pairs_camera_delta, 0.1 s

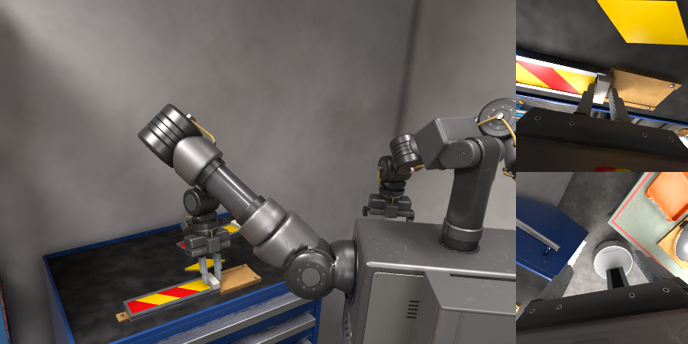R 371 185 1274, -3 94 35, 99 7 -9, 110. L -122 278 1152, 11 99 12, 84 -16 52, 26. Base. Camera 1657, 3 -94 -35

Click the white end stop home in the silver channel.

R: position x=+0 y=+0 z=+0 | L: position x=+0 y=-2 z=-1 rotation rx=+0.6 ry=-0.1 rz=+0.5 grip=+7 | base forward=+0 left=+0 turn_left=+0.0
